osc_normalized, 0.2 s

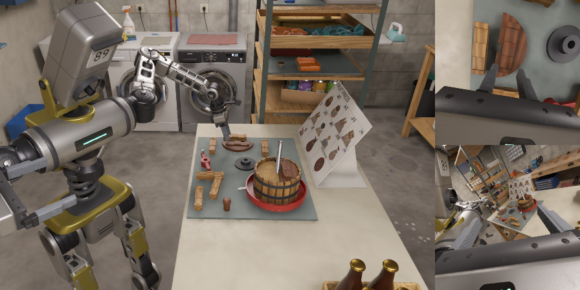R 320 -214 413, 8 99 -7, 96 -9 -25, 110. L 111 608 70, 25 16 -96, 55 -83 0, 37. Base. Camera 915 -430 836, -54 65 -53, 77 64 0

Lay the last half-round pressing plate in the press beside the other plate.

[0.000, 0.000, 0.000, 0.000, 0.000, 0.000, -1.00, -0.014, 0.005, -0.005, 0.005, 0.000, 0.016, 0.32, 0.000, 0.000, 0.000]
